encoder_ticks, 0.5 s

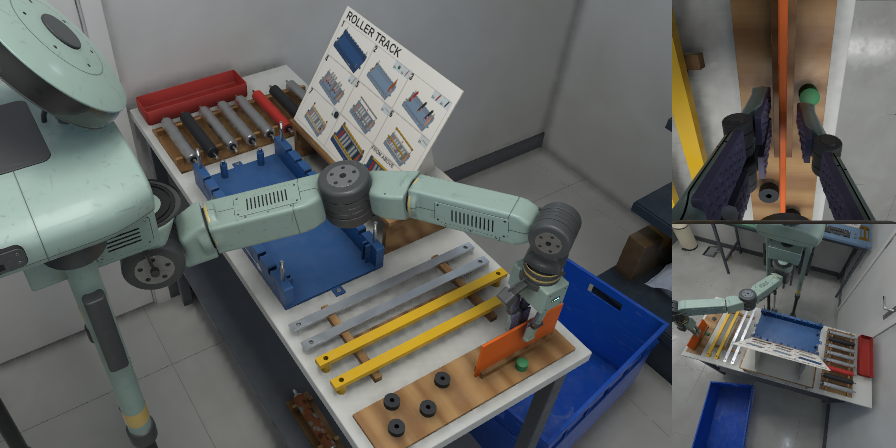R joints 13 101 89 47 83 98 119, 767 -408 94, 0 0 -100, 1 -100 0, 20. Torso joints 618. Base. Camera 63 -889 1076, 38 62 -68, 86 -51 1
2199,3196,3061,2582,2990,3164,3401,20,618,0,0,2048

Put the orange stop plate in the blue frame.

2199,3196,3061,2581,2989,3165,3408,0,618,0,0,2048
